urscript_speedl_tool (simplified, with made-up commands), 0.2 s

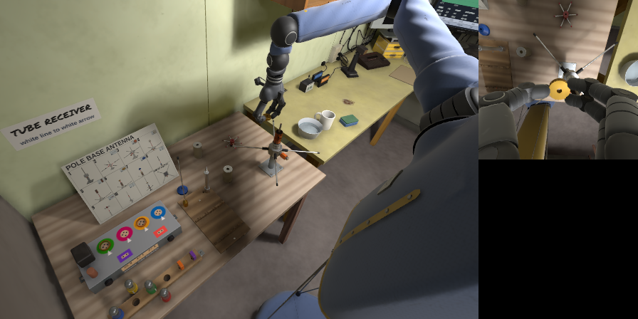R 160 687 862, -1 100 2, 72 -1 69, 25, tips 0 -25 157, 15 23 160, -15 22 160. Base. Camera 1837, 5 74 67, 100 -6 0

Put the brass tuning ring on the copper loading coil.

speedl(in_tool([-0.198, 0.135, 0.001, 0.01, 0.00, 0.03]), a=5)
rq_move(237)
set_thumb([0.000, 0.000, 0.000])
set_index([0.000, 0.000, 0.000])
set_middle([0.000, 0.000, 0.000])
set_base([0.000, 0.000, 0.00])
